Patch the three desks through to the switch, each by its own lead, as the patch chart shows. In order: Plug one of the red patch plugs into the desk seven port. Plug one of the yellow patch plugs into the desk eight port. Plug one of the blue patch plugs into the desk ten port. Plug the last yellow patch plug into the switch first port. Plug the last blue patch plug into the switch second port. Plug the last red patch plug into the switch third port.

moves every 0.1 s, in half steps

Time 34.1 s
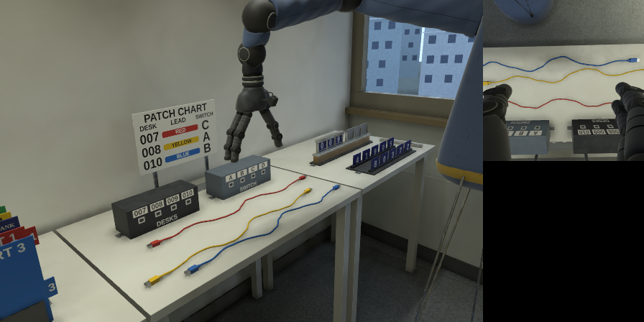C518 R508578509500600500422500437152t500408677i515590678m485590678e591469576

R502498499
B500503500
B500509501
B499519502
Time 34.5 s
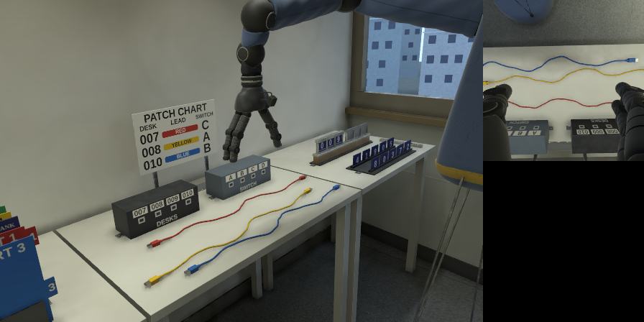C518 R507578508500600499423499437152t500408677i515590678m485590678e589469575

B498529504
B498538505
B498545506
B498552506
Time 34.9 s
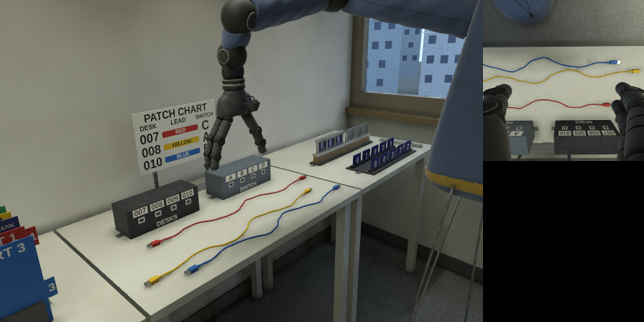C518 R493578493500600500423500436152t500408677i515590678m485590678e576470563

B497558507
B497563508
B496565509
B496567509
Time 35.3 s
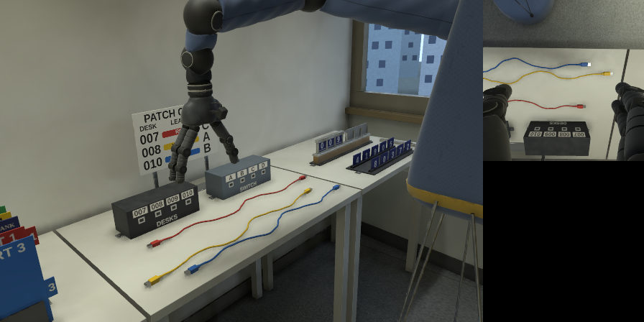C518 R473578471500600500425500434152t500408677i515590678m485590678e555469544

B496567509
B497566508
B497563508
B497558507
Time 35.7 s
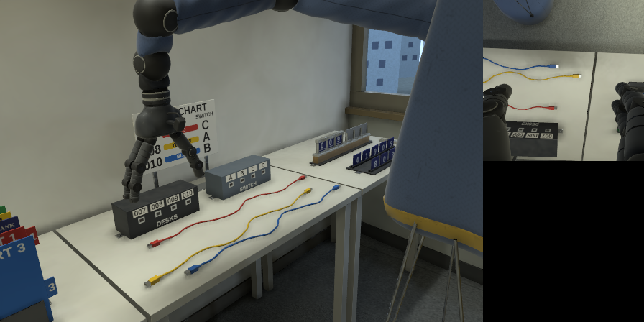C518 R455578450500600500426500432152t500408677i515590678m485590678e533469522

B498552507
B498545506
B498537505
B498528504
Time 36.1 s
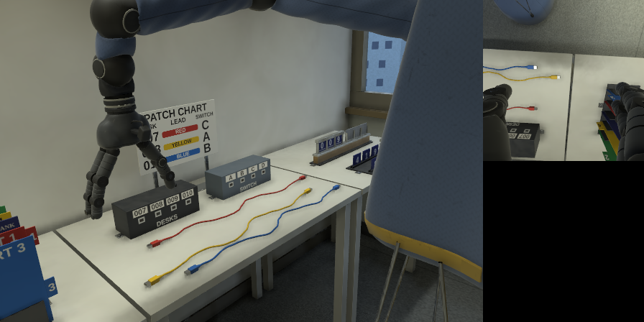C518 R439578432500600500428500431152t500408677i515590678m485590678e518469507

B499518502
R504496501 B500509501
hold
hold
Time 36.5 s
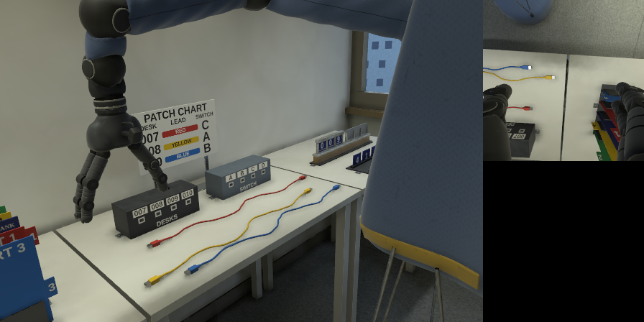C518 R437578429500600500428500431152t500408677i515590678m485590678e514469503

hold
hold
R501498498
hold
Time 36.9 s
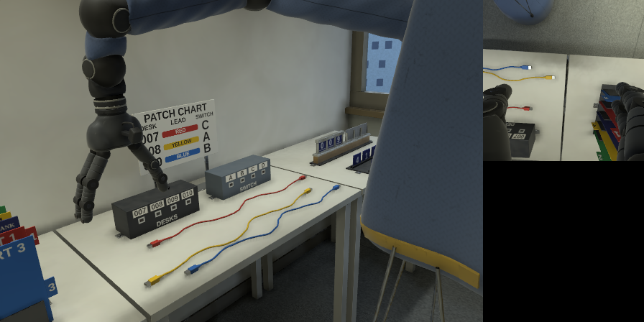C518 R437578429500600500428500431152t500408677i515590678m485590678e513469503

hold
hold
hold
hold
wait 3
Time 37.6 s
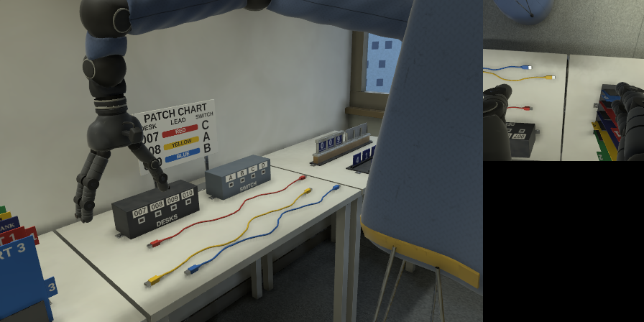C518 R437578429500600500428500431152t500408677i515590678m485590678e514469503

R501500504500496500500t500502500i500498500m500498500e502494500
R501506512500490500500t500511500i500489500m500489500e506482501
R502512524500480500500t500512500i500488500m500488500e509476504
R501520537500472500500t500511499i500489499m500489499e512482514
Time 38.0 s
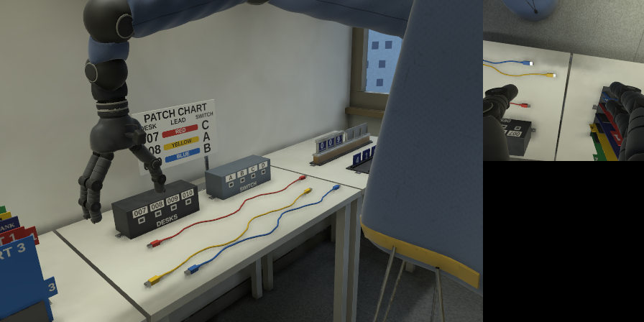C518 R437580432500600500434500425141t500417677i515581679m485581679e515466503

R500526549500466500500t500508499i500490499m500490499e512494522
R497532556500462500500t500506500i500489500m500489500e513502528
R498534558500460500500t500506500i500488500m500488500
R498536558500460500500t500506500i500488500m500488500
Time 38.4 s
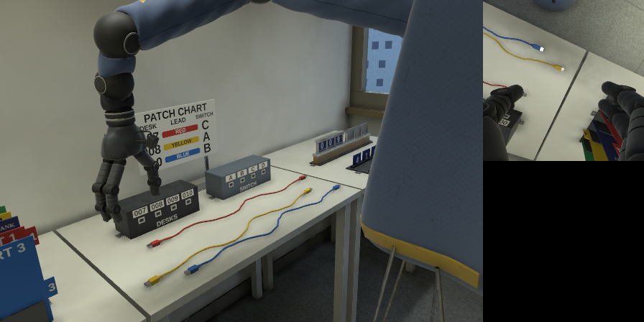C518 R436586443501600500456500410119t500426677i515568678m485568678e517465507

R498536558500460502500t500507500i500488500m500488500e511520534
R497538556500460502500t500508500i500488500m500488500e511524536
R500538558500462500500t500508500i500488500m500488500
R499538556500462500500t500509500i500488498m500488498
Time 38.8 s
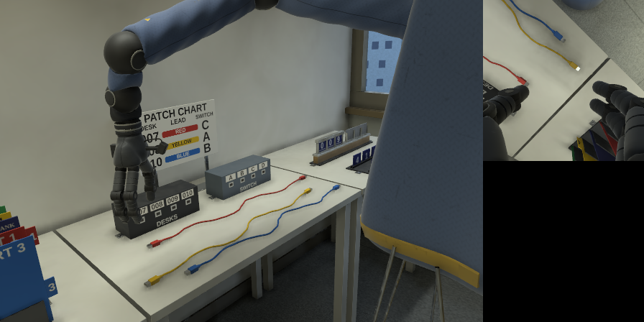C518 R436596457501600500488500401093t500436677i515552678m485552678e519468514

R499540554500460500500t500509500i500488493m500488493
R499540554500460502500t500510500i500488488m500488488
R497540554500462502500t500510500i500487484m500487484
R497542554500462500500t500510498i500489488m500489488
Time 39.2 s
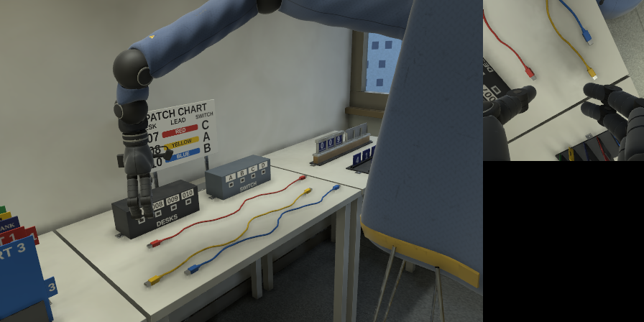C518 R435605469500600500517500401065t500448677i515535664m485535664e521471518

R499544554500460500500t500512491i500490494m500490494
R498544552500460502500t500512486i500491498m500491498e499512506
R498544550500462502500t500512485i500495500m500495500
R497546548500462502500t500511490i500496500m500496500e499528513
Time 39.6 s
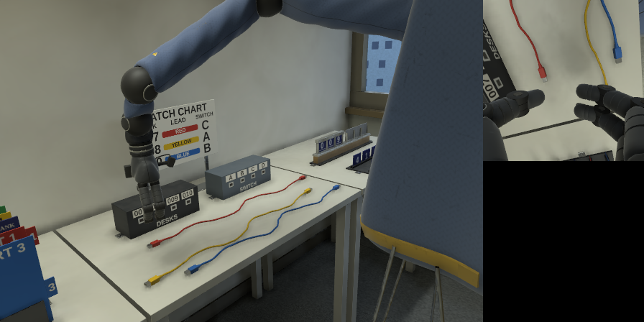C518 R434615481500600499545499411040t500464662i515526660m485526660e521473520

R497548546500460502500t500509495e498546519
R497552546500460502500t500507498e502556526
R498554544500462502500t500505500e502562526
R501554537500464500500t500499500i500499500m500499500e502568524
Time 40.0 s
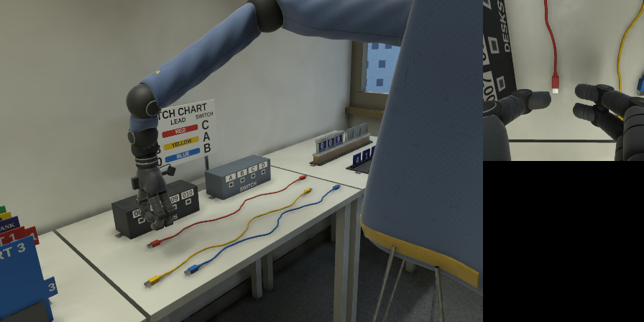C518 R434626489500600499566499425031t500471659i515525660m485525660e522483525

R500550525502468500500t500503500e499554513
R500542516502476501500
R499528506500486502500
R500518502500494500500e499528504
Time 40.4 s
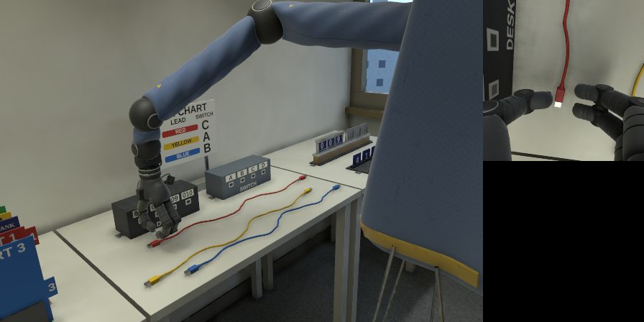C518 R434635494500600499579500438027t500474659i515524660m485524660e522490527

Re499524502
hold
hold
hold
hold
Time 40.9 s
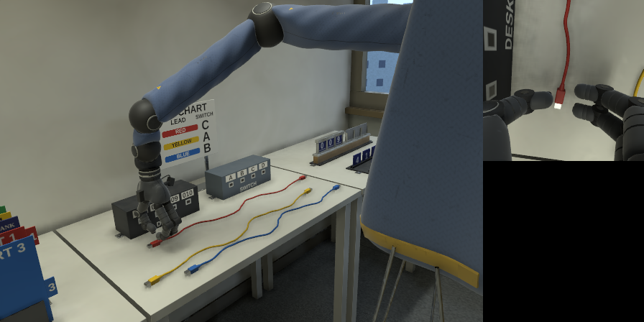C518 R434636494500600500579500439027t500474659i515524660m485524660e522493527

hold
hold
R501496496
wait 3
R500500498
R500504500500498502500
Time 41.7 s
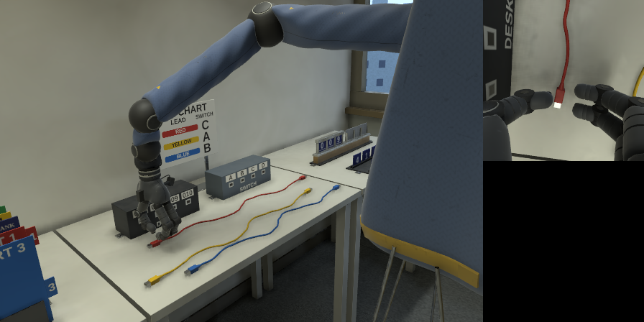C518 R434636494500600500579500439027t500474659i515524660m485524660e522493527

R500506500
R500508500
R498508500
R498508500502500500500
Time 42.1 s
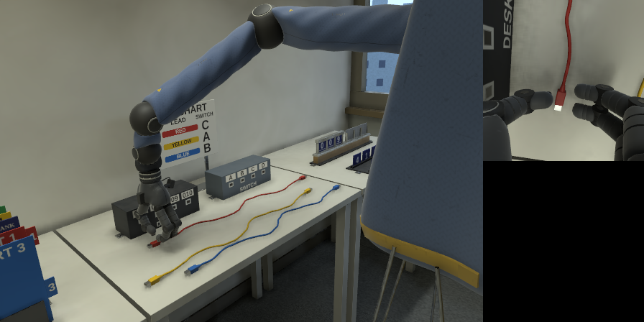C518 R434638494499600500579500439027t500474659i515524660m485524660e522494527

R500506500
R502506500
R500506500
R500508498
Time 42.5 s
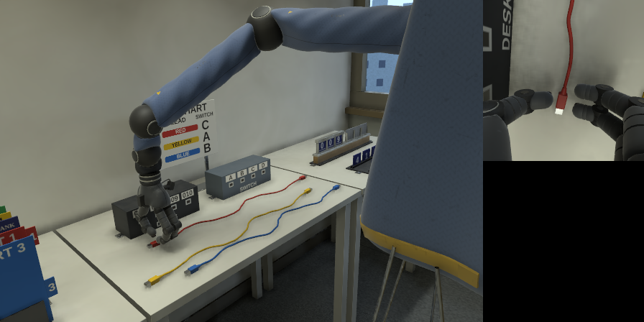C518 R433640495500600500579500439027t500474659i515524660m485524660e521495527

R501508496
R501508498e501524506
R500508498e502532508
R500508500e501532506
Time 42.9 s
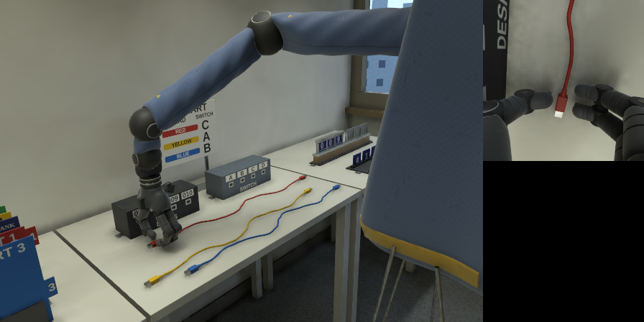C518 R433642494500600500580500439027t500474659i515524660m485524660e521499528

R500508498e501528506
R501508498e499520504
R502506500
R501508498500498500500
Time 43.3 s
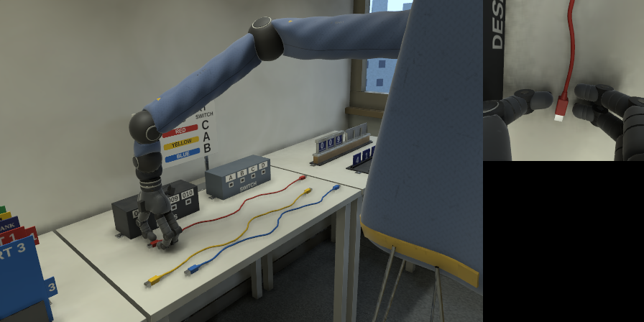C518 R433644495500600500579500439027t500474659i515524660m485524660e522502528

R501510498
R500498498500500500500
Ri500501501m500501501
R500498498
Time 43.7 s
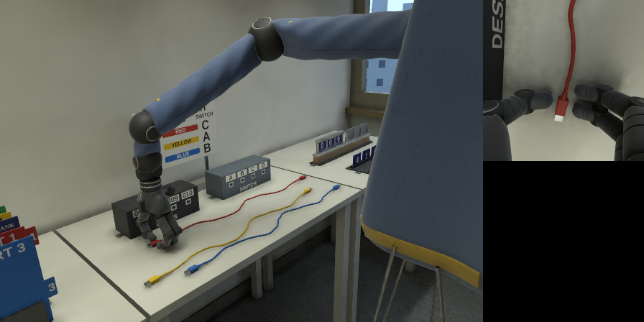C518 R433644494500600500580500440027t500474658i515524660m485524660e522503528

hold
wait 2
R501498496t500505500i500495500m500495500
R501498494
Ri500495500m500495500
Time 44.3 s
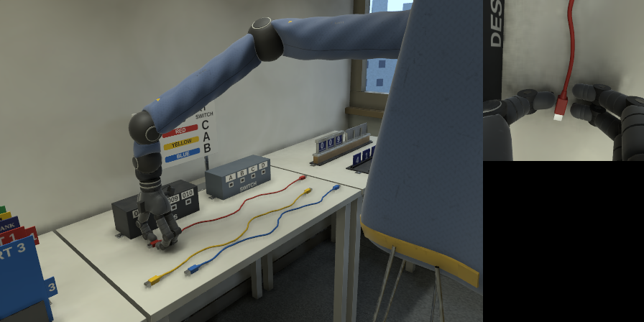C518 R433644494500600500580500440021t500478659i515521660m485521660e522502528

R501498498t500503500i500495500m500495500
Rt500503500i500495500m500495500
Ri500495500m500495500
Rt500503500i500495500m500495500
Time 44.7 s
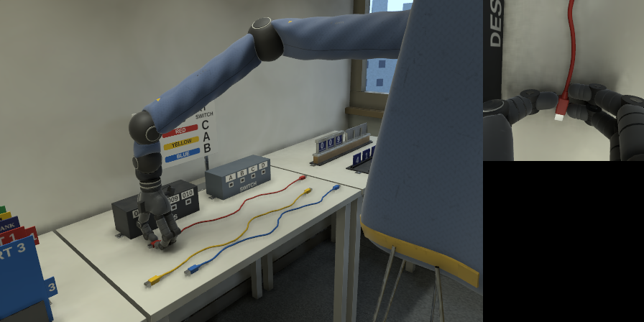C518 R433644494500600500580500440011t500481659i515515660m485515660e522502528

Rt500501500i500495500m500495500
Rt500499500i500495500m500501500
Rt500500499i500499499m500499499
Rt500509495i500493496m500493496
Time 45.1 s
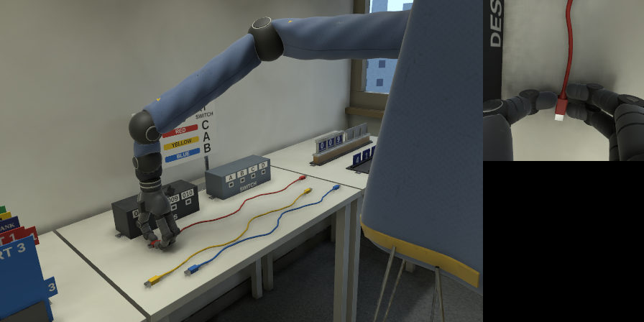C518 R433644494500600500580500440010t500480659i515512660m485514660e522502528

Rt500518490i500487492m500485492
Rt500523486i500482489m500481489
hold
Rt500522486m500481489
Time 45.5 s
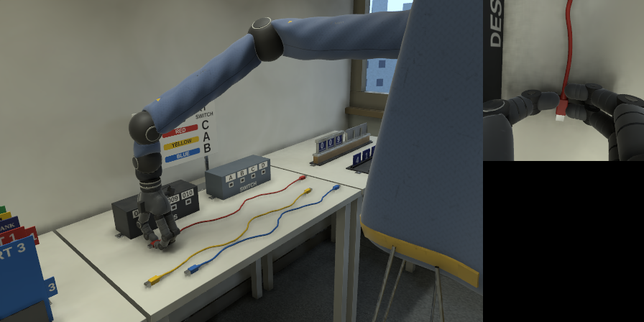C518 R433644494500600500580500440006t500483658i515511659m485513660e522502528

Rm500480489
Ri500483490
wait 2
R501494498500502500500
R503490495500506500500
R504484493500520502500
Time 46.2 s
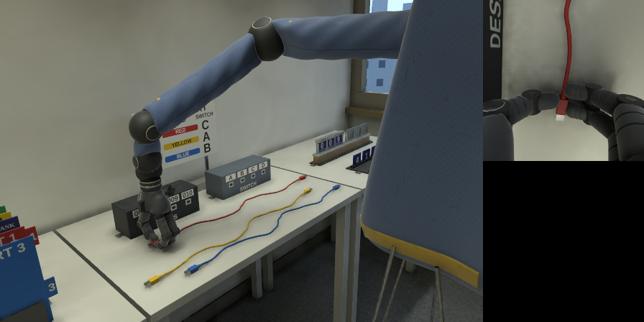C518 R433644494500600500579500438006t500483658i515510659m485513660e522502529

R508478490500538502500
R510470489500556500500
R512464489500568500500
R510462489500576500500
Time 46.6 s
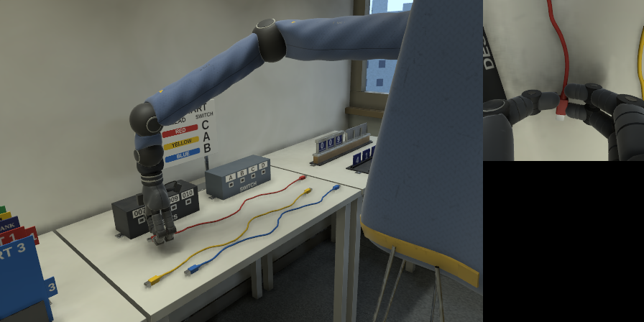C518 R435639492499600500556501417006t500483658i515510659m485513660e525504533

R508464490498578500500e513514518
R500466498498578500500
R490472509498578500500
R480484517498578500500
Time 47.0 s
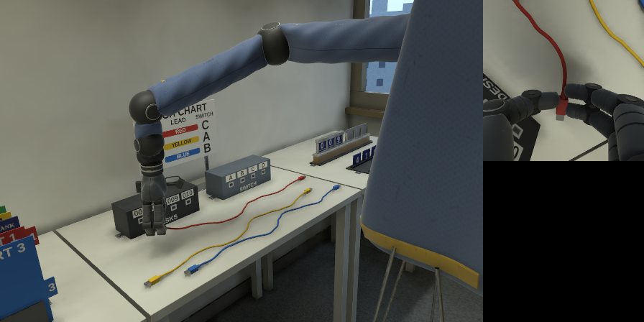C518 R435631492498600500495500400006t500483659i515510659m485513660e528507537

R476500520500576500500e490502484
R475506523500572500500e483498482
R474504521500564502500
R480508519500546500500
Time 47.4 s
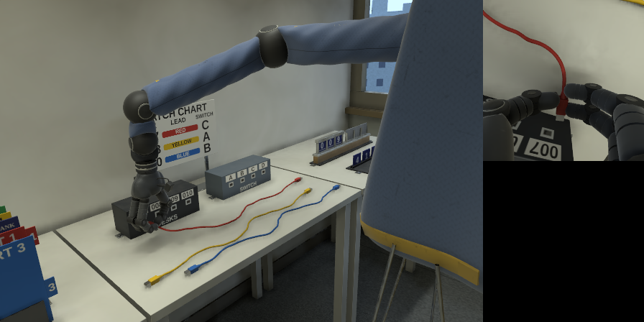C518 R430632497498600500445499416006t500483659i515510659m485513660e526508535

R482506517500528500500
R488504511500514502500
R493502506
R496498501t500523485i500483490
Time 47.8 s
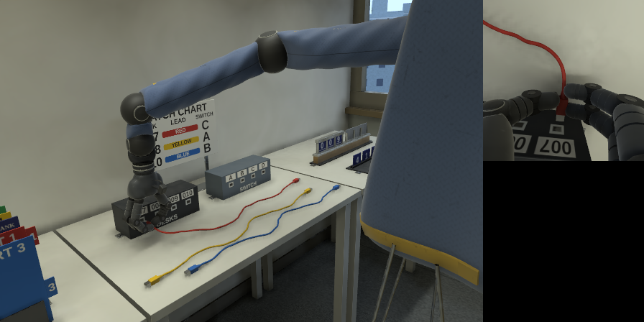C518 R427634500497600500435499424006t500483659i515510659m485513660e526511534

R498496500
hold
hold
hold
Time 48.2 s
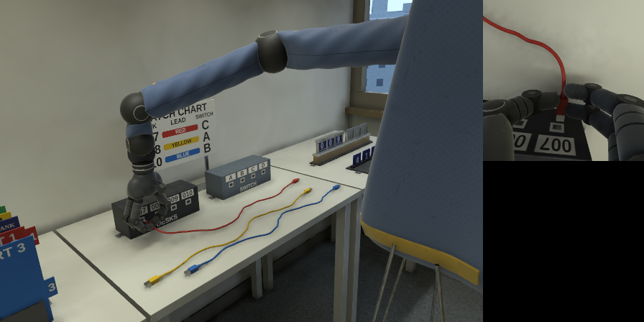C518 R427634500497600501435499424006t500483659i515510659m485513660e526511534

hold
hold
hold
R500498498498502499500
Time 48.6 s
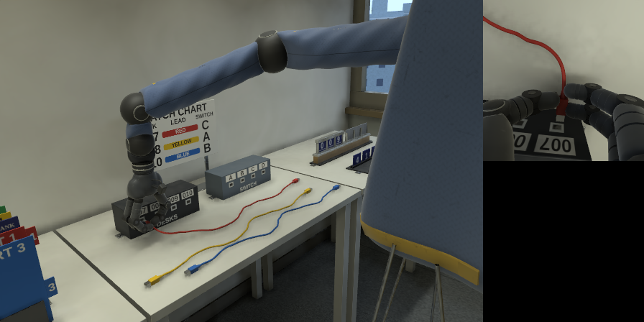C518 R427633500497600500435499424006t500483659i515510659m485513660e526511534

R499498502495502497500
R497498505493502496500
R495496505490504494500
R495496503
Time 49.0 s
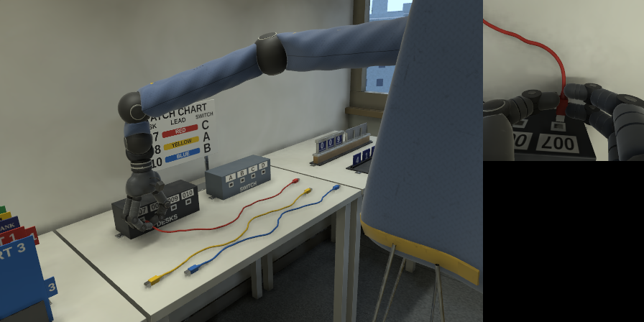C518 R426633502501600495433496426006t500483659i515510659m485513660e525513533

R493498506
R493498506
R493498506500500500500
R495498503
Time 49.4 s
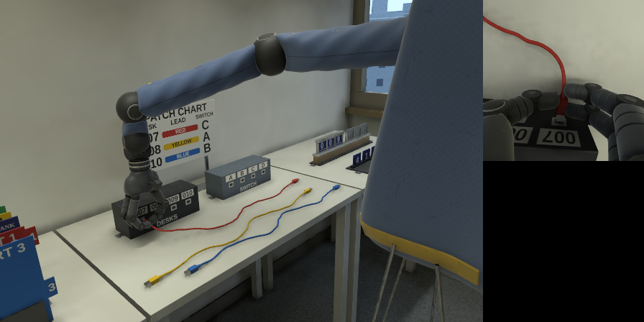C518 R424633503501600494433496426006t500483659i515510659m485513660e524513532

R495498505
R493498506
R493498506
R493496506
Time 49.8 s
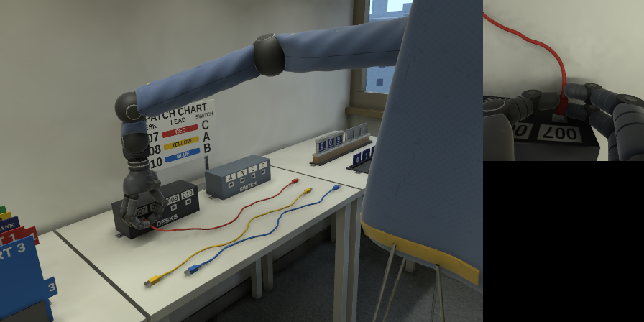C518 R423633504501600494433496426006t500483659i515510659m485513660e524513531

R492496508
R490498509
R490496509
R490496509
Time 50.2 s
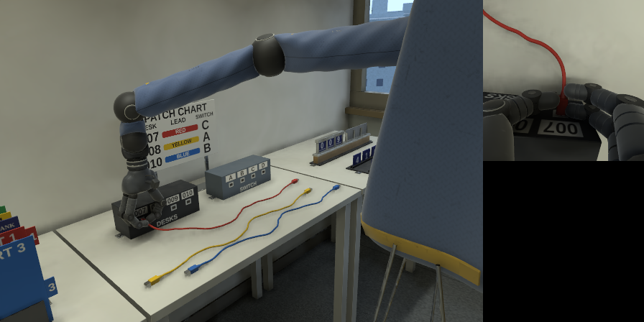C518 R422633506501600494433496426006t500483659i515510659m485513660e523513530

R493498506
hold
hold
R497498503
R498498500
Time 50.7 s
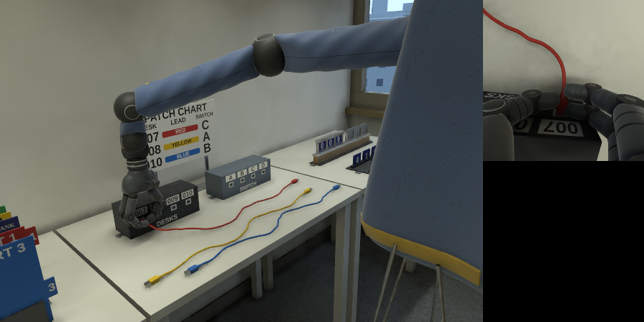C518 R422633506501600494433496426006t500483659i515510659m485513660e523514530

R501496498
R503496495
hold
hold
hold
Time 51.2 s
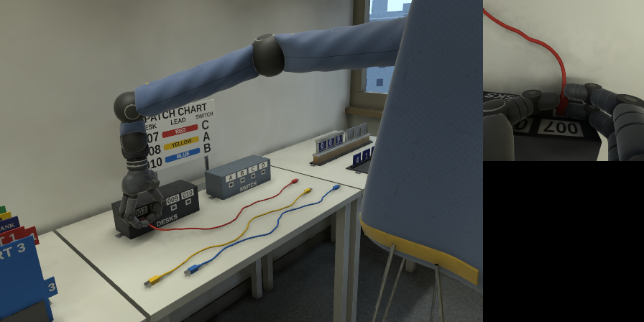C518 R422633506501600494433496426006t500483659i515510659m485513660e523513530

Rm500479488
R501498498t500516489i500490493m500486492
Rt500502497i500504498m500500497
Rt500492501i500513501m500510500
Rt500490501i500515501m500511499
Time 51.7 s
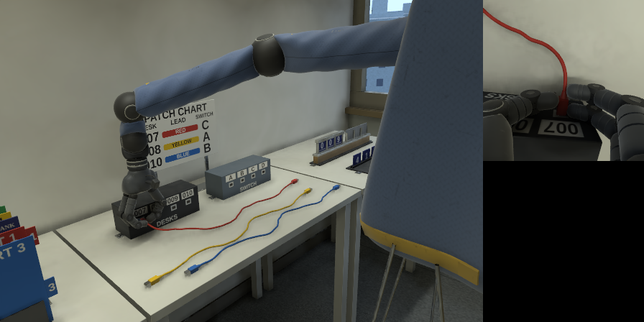C518 R422634506501600494433496426014t500480659i515516659m485518660e523513530

Rt500490501m500511500
Rt500496499i500505501m500505500
hold
R501496498m500499500
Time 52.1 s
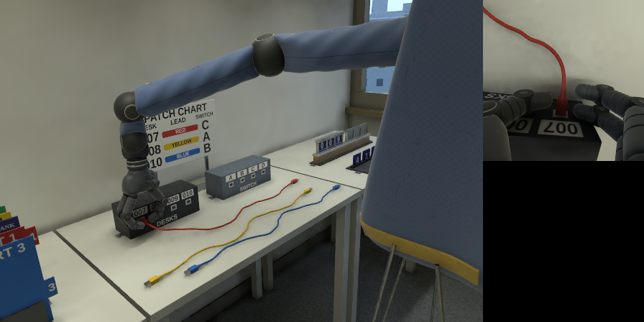C518 R422633505501600494433496426029t500474658i515524660m485525660e523513530

R504492493t500501500
R509486487500498500500
R517480475500492500500
R524474463500482500500
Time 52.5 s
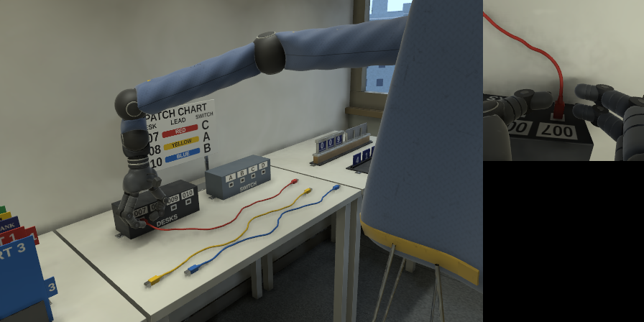C518 R424631502501600494436496423027t500474658i515524660m485524660e524512532

R528472448500466502500
R531474435502450501500e495462495
R531480424502438501500
R530486421502432500500
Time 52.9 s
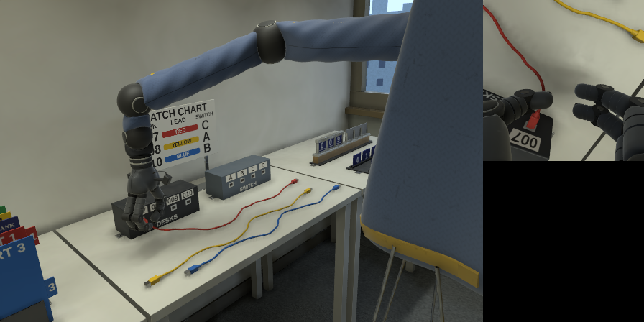C518 R430627490501600496463497407027t500474658i515524660m485524660e524504532

R528492421500430500500
R528498421500430502500
R526502422500430502500e480478468
R526504422500430502500e476476461
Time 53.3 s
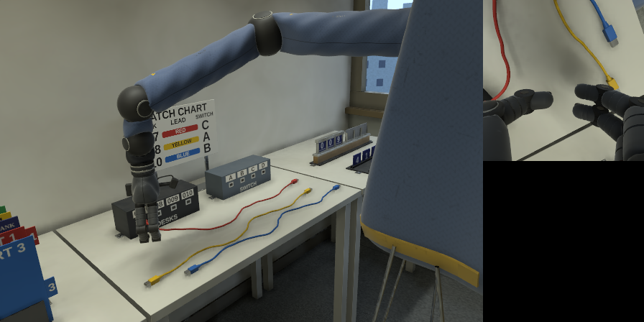C518 R436626472501600498521498402027t500474658i515524660m485524660e521498527

R524510422500432502500e475480459
R524518422500432502500e475488457
R523524426500432502500
R520530429500434502500
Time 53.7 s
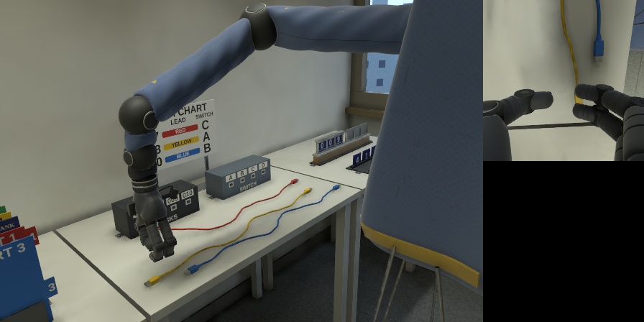C518 R440630458501600499561499421027t500474658i515524660m485524660e516494518

R516536447500444502500
R511538462500458502500
R507532480500474500500
R504520491500488500500
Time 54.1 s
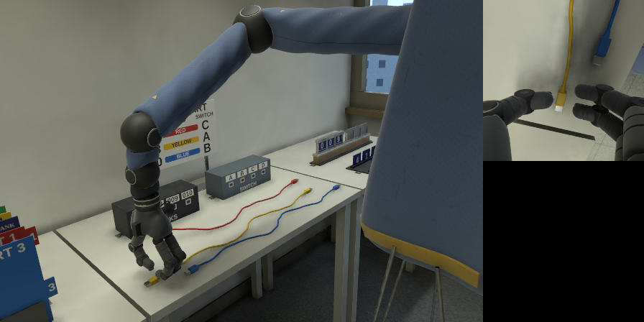C518 R442638449500600500584500445027t500474658i515524660m485524660e512496511

R501508498
hold
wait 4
R502496501
hold
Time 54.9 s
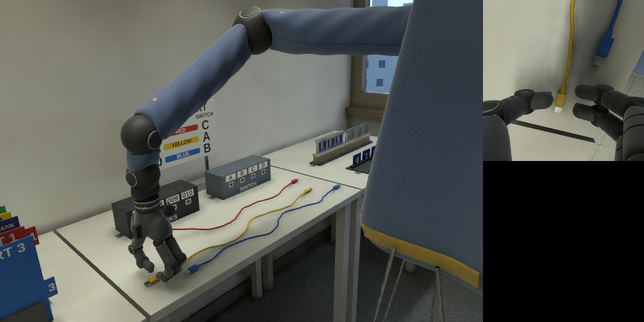C518 R442639449500600500584500446027t500474658i515524660m485524660e512497511

R502498500
hold
hold
R500500498
R500502498
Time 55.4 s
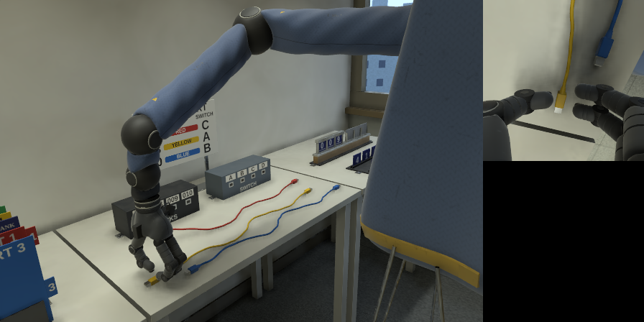C518 R442639449500600500584500445027t500474658i515524660m485524660e512497511

R499508496
R499514496
R500518498
R500516498e501526506
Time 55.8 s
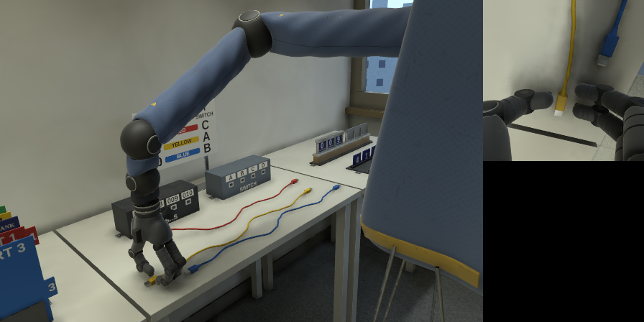C518 R442642449500600500584500446027t500474658i515524660m485524660e512499510

R501512498e503532512
R502506500e503532514
hold
hold
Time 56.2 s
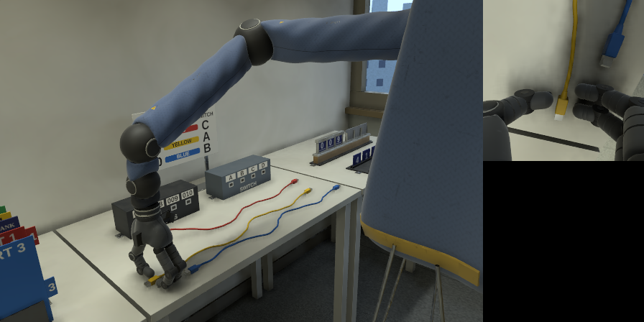C518 R442644449500600500584500445027t500474658i515524660m485524660e512504512

R501498498
hold
Rt500504500i500496500m500496500
Ri500495500
